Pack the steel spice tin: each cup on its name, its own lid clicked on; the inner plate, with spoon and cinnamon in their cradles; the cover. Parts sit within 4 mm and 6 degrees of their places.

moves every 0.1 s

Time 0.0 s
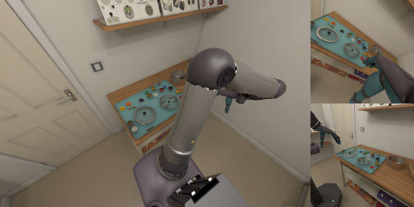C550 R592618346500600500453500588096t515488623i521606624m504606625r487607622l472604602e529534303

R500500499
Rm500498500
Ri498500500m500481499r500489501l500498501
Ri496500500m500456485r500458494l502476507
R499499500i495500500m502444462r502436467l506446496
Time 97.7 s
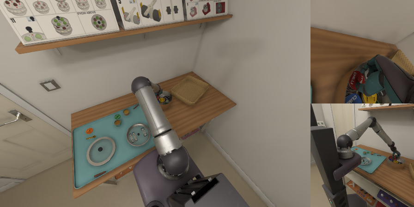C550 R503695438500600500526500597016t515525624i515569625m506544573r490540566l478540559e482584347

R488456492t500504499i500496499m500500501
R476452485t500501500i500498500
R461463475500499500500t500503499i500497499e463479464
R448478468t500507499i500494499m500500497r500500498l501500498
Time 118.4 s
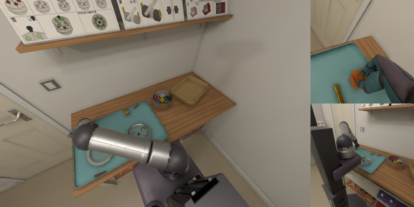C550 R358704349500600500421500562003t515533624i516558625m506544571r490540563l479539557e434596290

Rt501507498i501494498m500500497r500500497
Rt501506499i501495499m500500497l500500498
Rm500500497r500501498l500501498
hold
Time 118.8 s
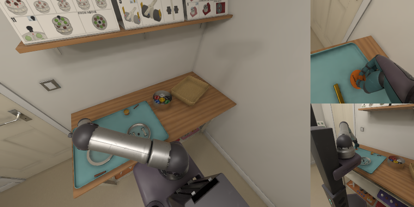C550 R358704349500600500421500562003t515533625i516558626m506544568r490541560l479540554e434596290

Rl500501499
hold
hold
R502499500
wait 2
R502485500
R504470501
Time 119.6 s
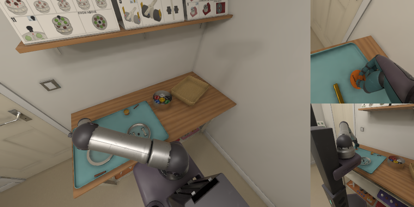C550 R358703349500600500421500562003t515533625i516558626m507544567r490541560l479541554e434596290

R512454507
R524449513
R539460524
R552474531
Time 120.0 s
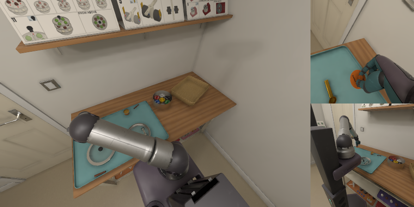C550 R365689353499600500421500562003t515533625i516558626m507544567r490541560l479541554e439583292

R560488537
R563494538
R564496539
R565496538
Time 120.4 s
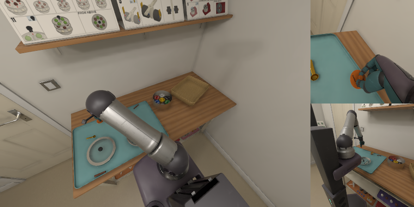C550 R384687365500600500421500562003t515533625i516558626m507544567r490541560l479541554e451571309

R565496539
R565497539
R565497539
R565497539
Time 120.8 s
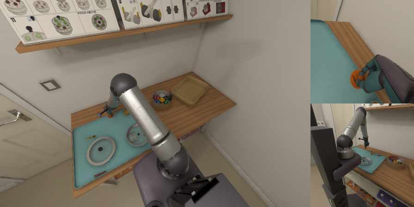C550 R404686377500600500421500562003t515533625i516558626m507544567r490541560l479541554e469566327

R565497539
R564497539
R559497537
R552497532
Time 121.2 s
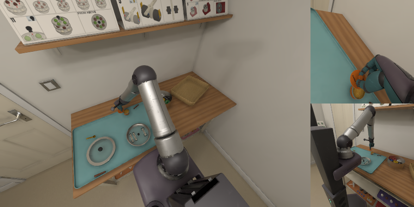C550 R423686389500600500421500562003t515533625i516558626m507544567r490541560l479541554e488565339

R536498521
hold
Rt502506498
hold
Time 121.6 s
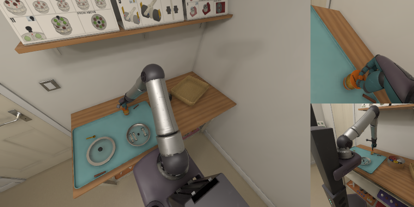C550 R429685393500600500421500562003t516533624i516559626m507544567r490541560l479541554e496565342

hold
hold
R502510500
R502521499
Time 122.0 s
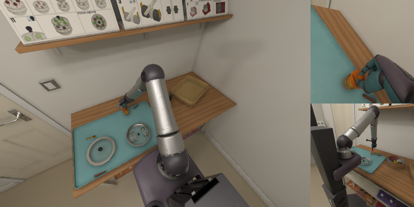C550 R430687393500600500421500562003t517533624i516559626m507544567r490541560l479541554e496566343

R502528499
R501526499
R501521499
R501516500501500500500
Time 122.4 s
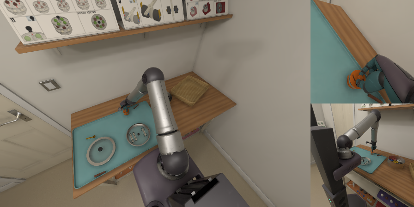C550 R430694393500600499421500562003t517533624i516559626m507544567r490541560l479541554e497572347

R501514500
R501513500
R501511499t500507499
R502509499t500508498i501494498r499501499
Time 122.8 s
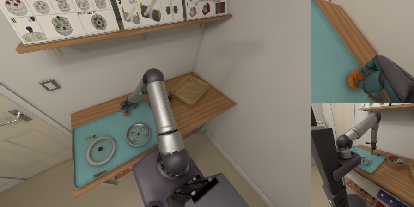C550 R429696394499600501421499562004t517532624i516557626m507544567r490541560l479541554e496574349

R502500498t499510497i501492497m500500498r499501498l500500499
R502489498t499511497i501491497m500500497l500501498
R501474498t499512497i501490496r500501498
R501458499t500512497i502488496m500501498r500501498
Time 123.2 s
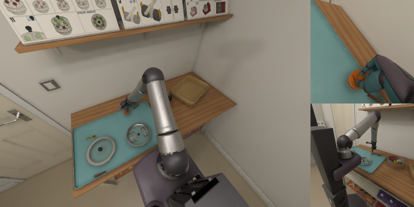C550 R430693393500600500421500562003t516533624i516557625m507544564r490542557l478542552e497572346

R501451499l500500499
R501455498
R501469499m500500499
hold
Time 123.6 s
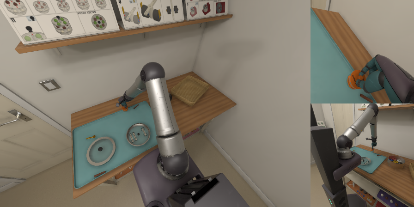C550 R430680393500600500421500562003t515533625i516557626m507545563r490543556l478541551e496562340

hold
hold
hold
hold
R516497503500498500500t502512496
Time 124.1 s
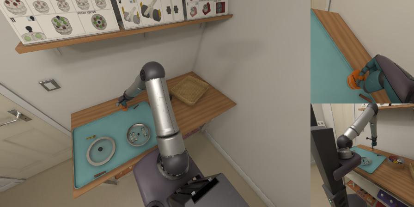C550 R430679393500600500421500561003t516533625i516557626m507545563r490543556l478541551e496561339

R532495507500496500500
R551493512500495500500
R564492515500493500500
R571490517500492500500
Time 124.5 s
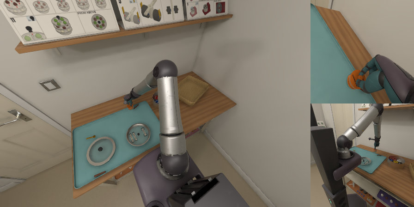C550 R444678397500600500418500557003t516533624i516557626m507545563r490543556l478541551e509561341

R574490517500492500500
R575490517499492500500
R575490517499492500500
R576491517500491500500
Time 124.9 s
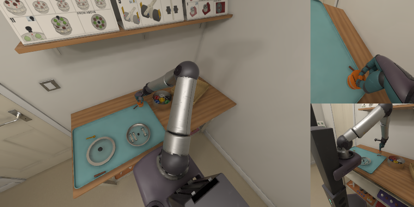C550 R467675402500600500413500549003t516533624i516557626m507545563r490543556l478541551e531562342

R576492518500491500500
R576493517500491500500e550512491
R575495518500492500500e544514492
R575497517500492500500e539515492
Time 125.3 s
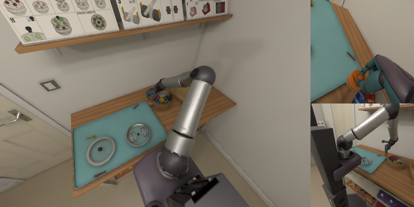C550 R491673408500600500409500541003t516533624i516557626m507545563r490543556l478541551e548566339

R574499517500492500500
R569500515500492500500
R561500513500493500500
R541500508
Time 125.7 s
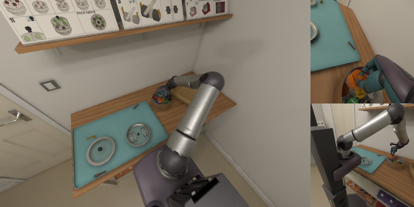C550 R512673413500600500406500533003t516533624i516557626m507545563r490543556l478541551e558571337

R523500504
hold
hold
hold
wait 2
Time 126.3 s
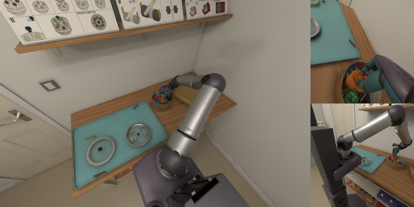C550 R516673414500600500405500532003t516533624i516557626m507545563r490543556l478541551e561573336

hold
R498498498
R497498498
hold
R498499498
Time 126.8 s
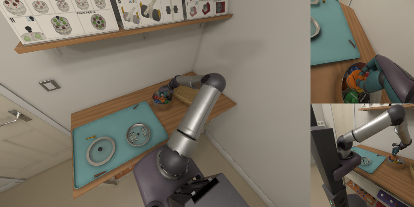C550 R515673414500600500405500532003t516533624i516557626m507545563r490543556l478541551e560573336

hold
hold
hold
R500513499
R500528499
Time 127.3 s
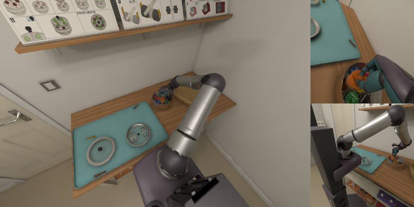C550 R515675414500600500405500532003t516533624i516557626m507545563r490543556l478541551e560573337

R500544499
R500551500
R500547499t503512497
R500538499
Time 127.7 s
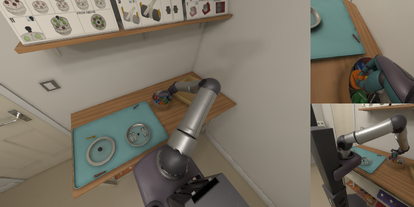C550 R515690414500600500405500532003t517533624i516557626m507545563r490543556l478541551e562582341

R499527498
R499520498
R499513498t500511496
hold
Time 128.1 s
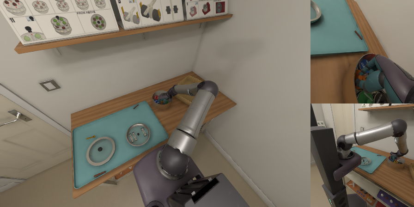C550 R515696414500600500405500532003t518533625i516557626m507545563r490543556l478541551e562588343

hold
hold
R500499499t500509498i501492497
R501496499t500503499i500497499
R501495499t500499500i500501500
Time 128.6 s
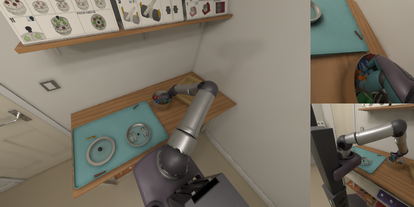C550 R515696414500600500405500532004t518532625i516557626m507545563r490543556l478541551e562588343

Rt500497500i500503500
R500496498t500495500i500505500
Rt499492500i499511500m500499505r500499502l500499501
Rt498495500i499508500m500499504r500498506l501498505
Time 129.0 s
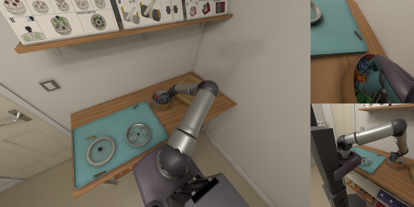C550 R515695414500600500405500532014t517526625i516565626m507544565r490542557l478541552e562587343

Rt498499500m500499508r500499505l500499504
Rm500500504r500499503l500499503
Rt499502500m500501504r500500502l500500502
R500497499t499501500m500500502r500500502
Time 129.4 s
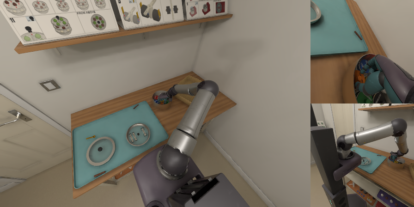C550 R515695414500600500405500532015t516526625i515568626m507544571r490541562l478539556e562587343

R500486499m499500502r500500502l501500502
R498472497m499500502r500500502
R493458489t500499500m500500502r500500502l500500502
R486452478500499500500m500500502l500500502
